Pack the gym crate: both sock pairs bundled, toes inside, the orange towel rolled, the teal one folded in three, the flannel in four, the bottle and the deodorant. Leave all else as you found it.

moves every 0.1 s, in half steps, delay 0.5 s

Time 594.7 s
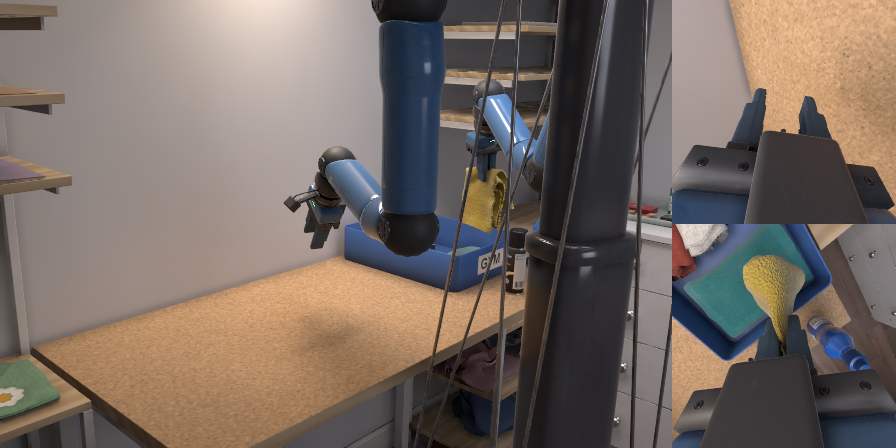C515 R601590700509596525593483533011e615569616 L489612630477583551533556424039e531577527

R503504527498492499500
R506508541496488499500
R508512548497482497500
R508518548497480497500
R507522543494480498500
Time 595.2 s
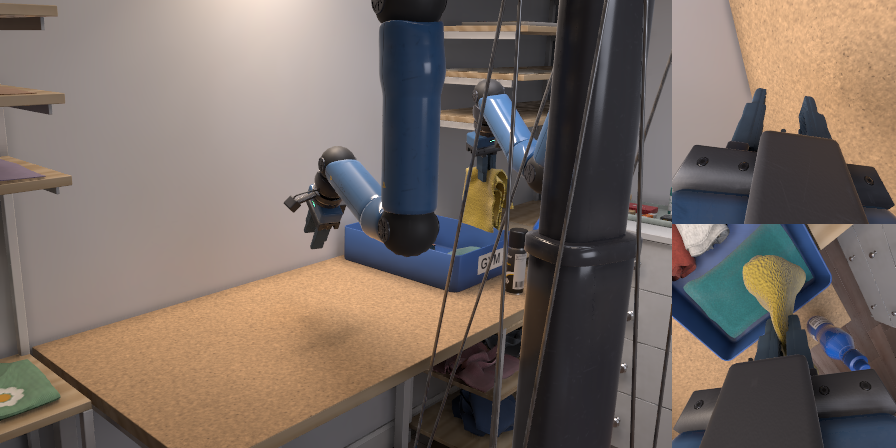C515 R601590700509596525593483533011e615569616 L489612630477583551533556424039e531577527

R508524535494482498500
R506526528494484498500
R507536522494486498500
R509542521493486497500
R508548518493488497500
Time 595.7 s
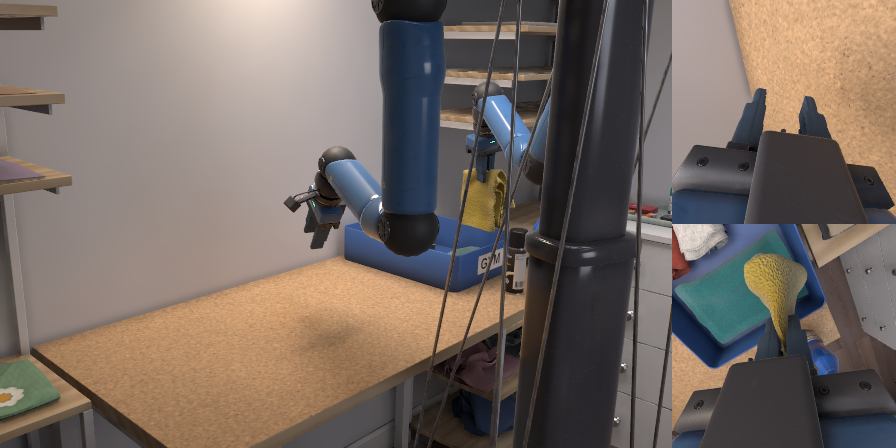C515 R602593710508597523587482546011e615565624 L489612630477583551533556424039e531577527

R503550514493488497500
R500552506495490496500
R498548499500494494500
R494548493504498491500
R491546490505500491500
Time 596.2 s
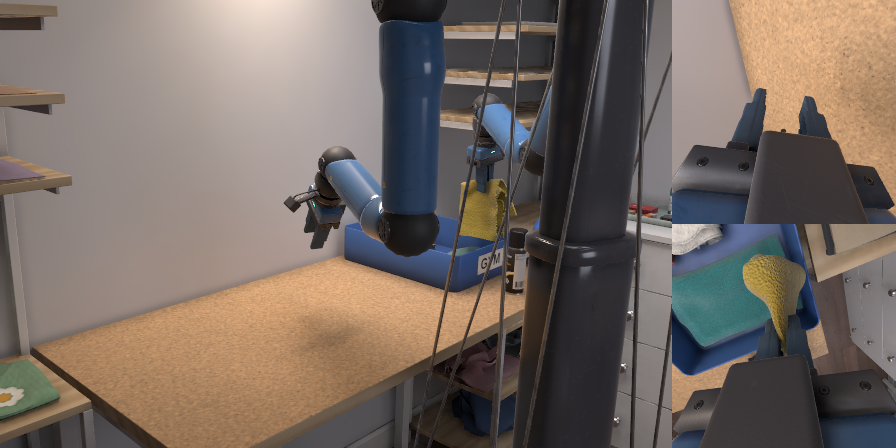C515 R604602718507598517579484559011e616561631 L489612630477583551533556424039e531577527

R486542486508500490500
R483538483509500488500
R479534477509500488500
R473532475511498489500
R474532473511498487500
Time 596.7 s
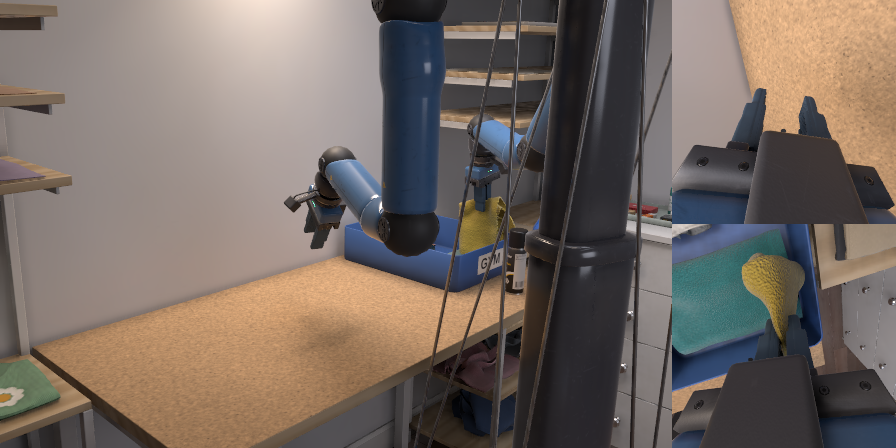C515 R604616720511598515574482565011e615560633 L489612630477583551533556424039e531577527

R475530476511500489500
R475532476511500489500
R475534476509500488500
R474534477509500488500
R476532478508500490500
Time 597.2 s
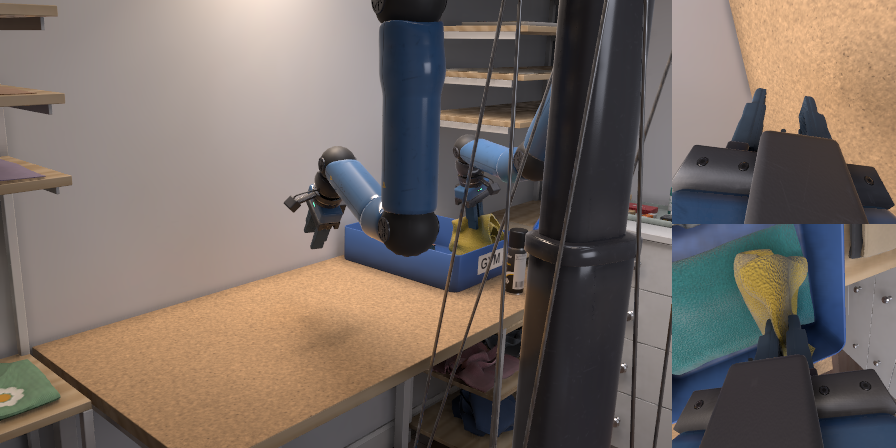C515 R599627715520595523572470563011e611564625 L489612630477583551533556424039e531577527

R477532476506500489500
R477532476504502489500
R480526480504502491500
R486518486502502494500
R494510493
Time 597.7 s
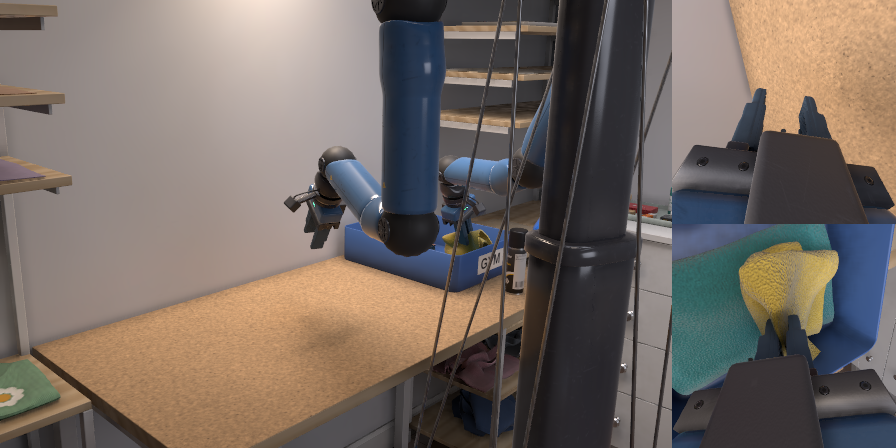C515 R592636708530590531568457559011e608566619 L489612630477583551533556424039e531577527

R498502499501500498500
R500500500
hold
hold
hold
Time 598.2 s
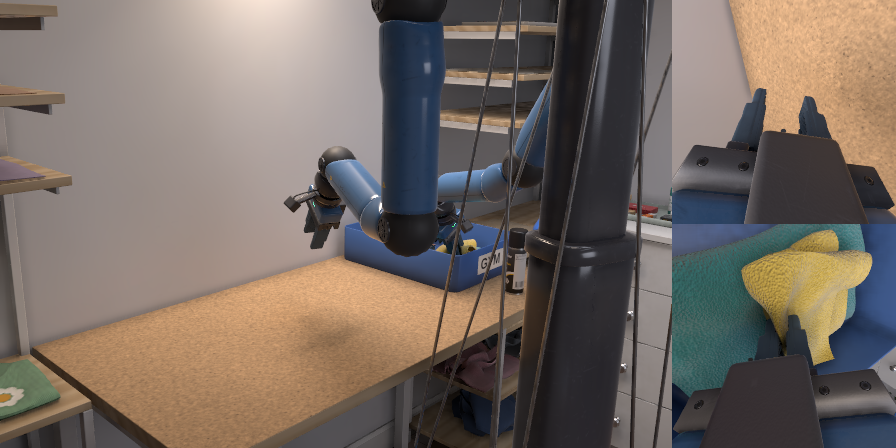C515 R586644702538586534565449557011e603566618 L489612630477583551533556424039e531577527

R498500499
hold
R498500499
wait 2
R498504499499500502500
R497506497497500503500
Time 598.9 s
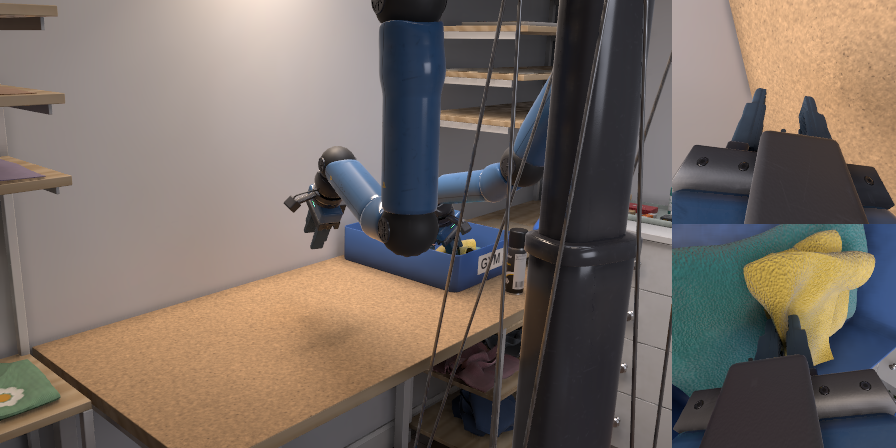C515 R586644702539586534564448556011e602565619 L489612630477583551533556424039e531577527

R497510497497500503500
R496512494496498505500
R496510494496498505500
R497508497497500503500
R499506497
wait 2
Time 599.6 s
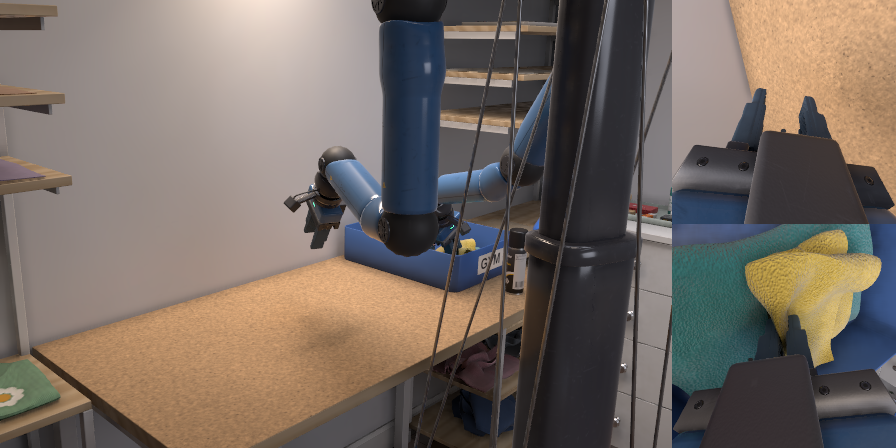C515 R585645702538587533565450557011e602565619 L489612630477583551533556424039e531577527

R497504497496500505506
R496506494493500508513
R495506492490500509500
R493504491488500510518
R491502490487500512500
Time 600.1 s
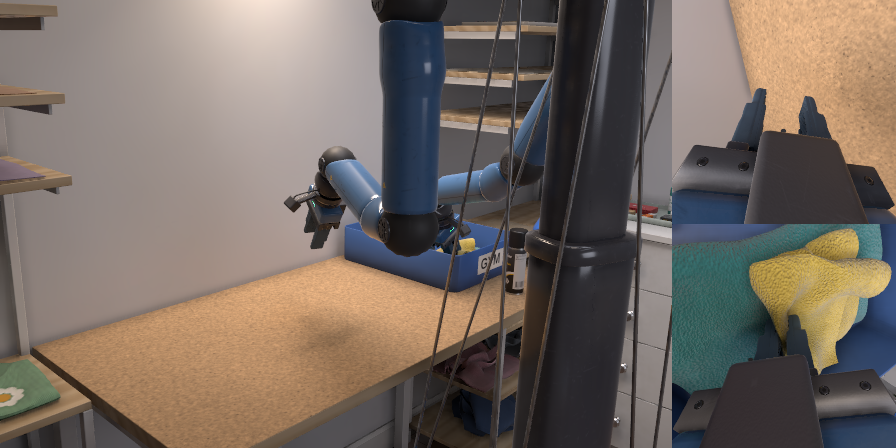C515 R585647701536588532566452558012e602565620 L489612630477583551533556424039e531577527

R493502491488500515513
R491502490488500515500
R491500490489500513507
R492498493490500509500
R494500493493500506500
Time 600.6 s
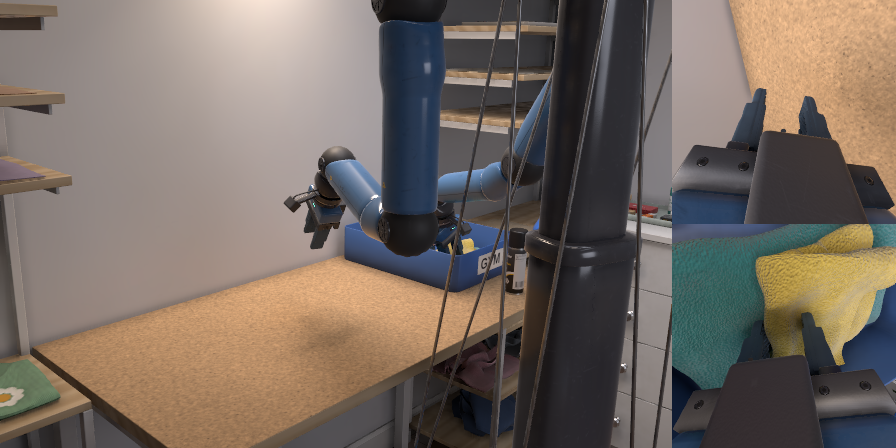C515 R583648699529592525569462561039e603565620 L489612630477583551533556424039e531577527

R495500496
R498500499499500502500
hold
hold
hold
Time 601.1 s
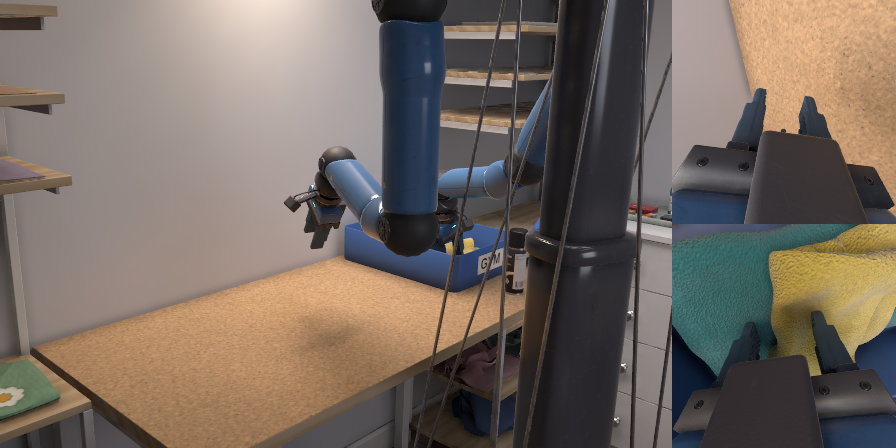C515 R581648697519597516573476564058e605565621 L489612630477583551533556424039e531577527

hold
R498490499499500502503
R499476497499500504504
R499464497498500506500
R499456497498500506506
R502450501501498509500
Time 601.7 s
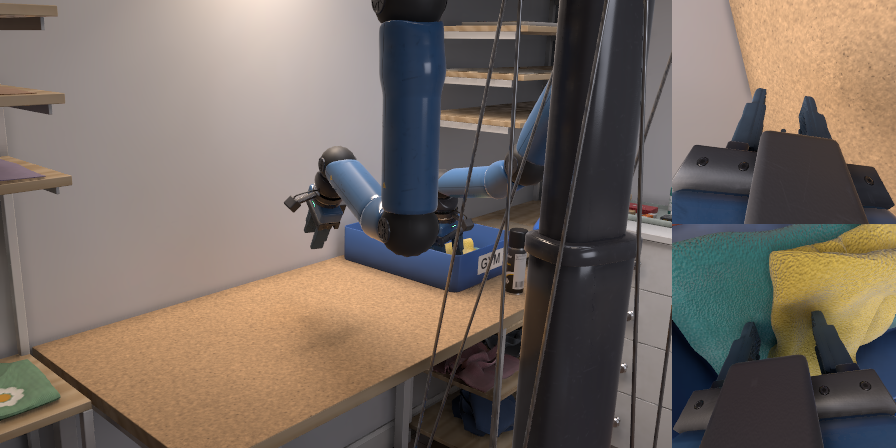C515 R580648697518597515573477564058e605565621 L489612630477583551533556424039e531577527

R504450500503498510500
R507450498503500510500
R510454497503500510500
R509462499501498509500
R509474499500498506503
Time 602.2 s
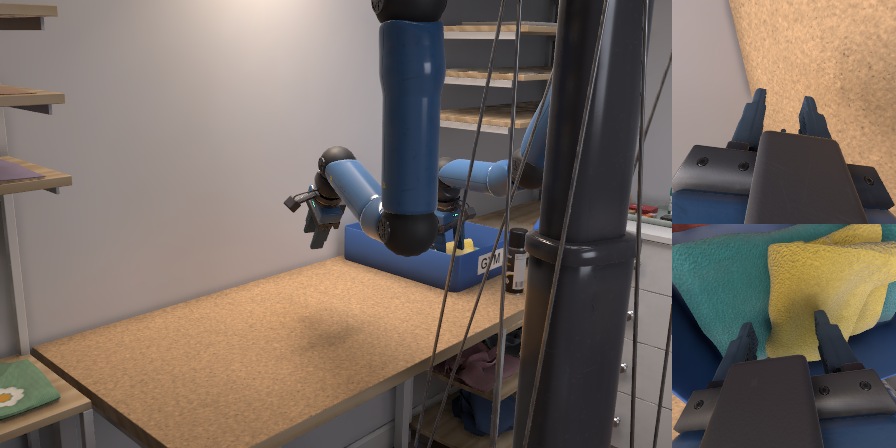C515 R580639697513598514574481565064e607567618 L489612630477583551533556424039e531577527

R504486500
hold
R500498500
hold
hold
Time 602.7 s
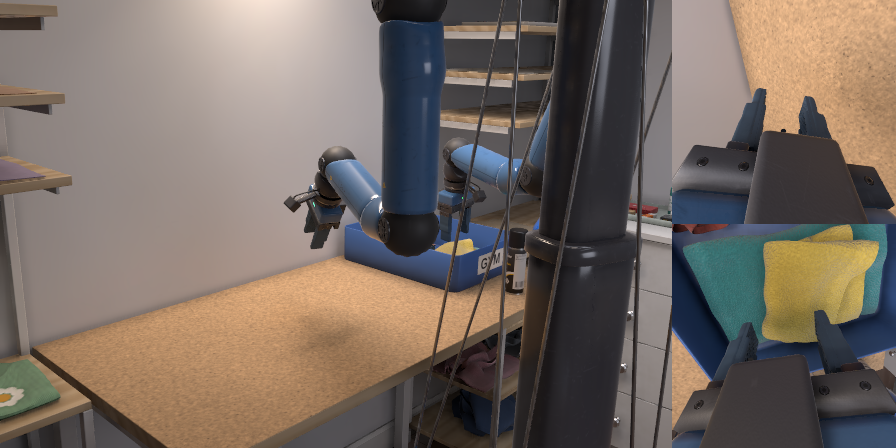C515 R582627696504599516574486566064e611570613 L489612630477583551533556424039e531577527

hold
L500500500
R499498502e500506500 L500506500e500506500
Re500514500 L500514500e500514500
Re500522500 L500520500e500522500
Re500526500 L500524500e500526500
Re499530502 L500530500e500532500
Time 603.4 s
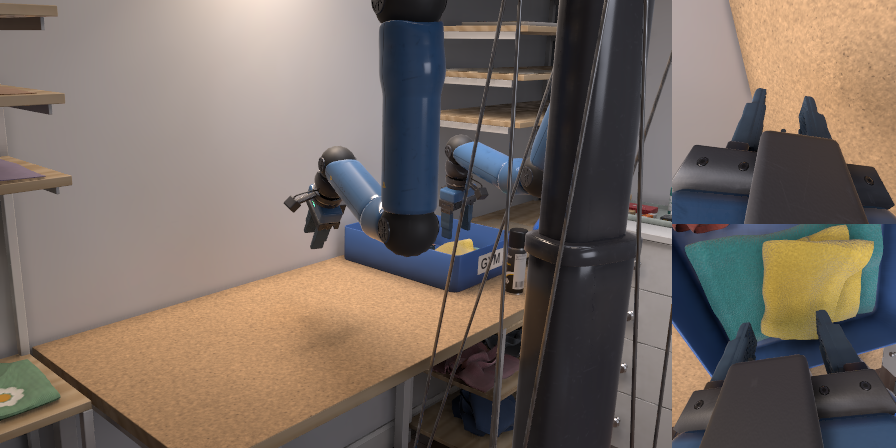C515 R582626696504599516574486566067e612570613 L489612630477583551533556424039e531577527

Re499534504 L500534500e500536500
Re499538504 L500536500e500540500
Re498538506 L500538500e500540500
Re498538506 L500540500e500540500
Re498536506 L501538498e500540500
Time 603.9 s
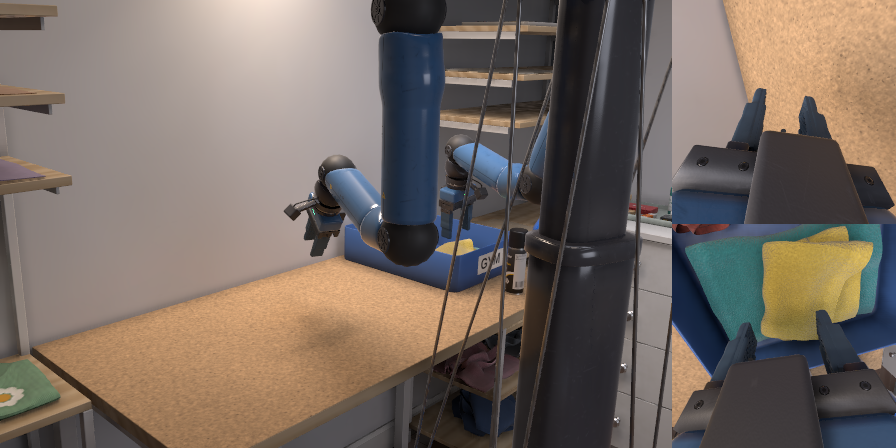C515 R582626696503599517574486566067e612574613 L489617630477583551533556424039e531581527

Re497534507 L501536498e500538500
Re497530507 L500534500e500534500
R500500500e498526506 L500528500e500530500
Re499522504 L500522500e500524500
L500516500e500516500
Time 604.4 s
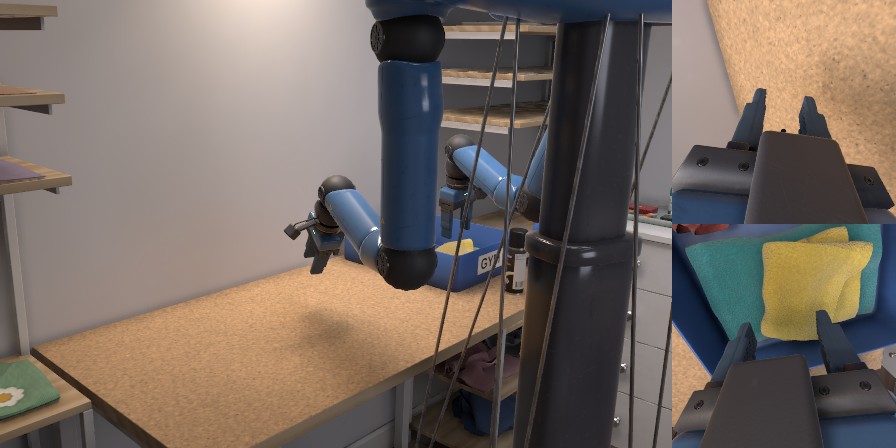C515 R582626696503599517574486566067e611584615 L489628630477583551533556424039e531592527

R500502500 L500510500e500510500
hold
R501500498
hold
hold
